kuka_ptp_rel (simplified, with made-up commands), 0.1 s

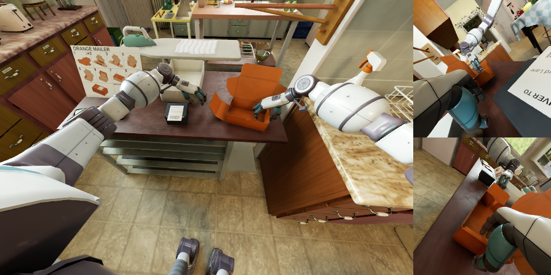R joints 91 36 -80 74 102 -59 -63, 809 -125 40, 10 -5 -99, 2 100 -5, 56, tips 21 20 153, 30 96 154, 6 97 155. L joints 69 41 -44 62 115 -74 -92, 804 283 42, 15 -36 -92, -1 93 -36, 38, tips 21 -28 153, 30 -86 154, 6 -87 154. Torso joints 490. Base. Head 18 55. Camera 180 22 624, 55 18 -82, 31 -95 0

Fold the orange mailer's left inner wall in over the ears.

R: PTP_REL {A1 -0.01, A2 -0.30, A3 0.05, A4 -0.30, A5 -0.05, A6 -0.05, A7 0.01}
R: GRIP(56.2)
L: PTP_REL {A1 0.06, A2 -0.09, A3 -0.02, A4 -0.06, A5 -0.05, A6 -0.01, A7 0.07}
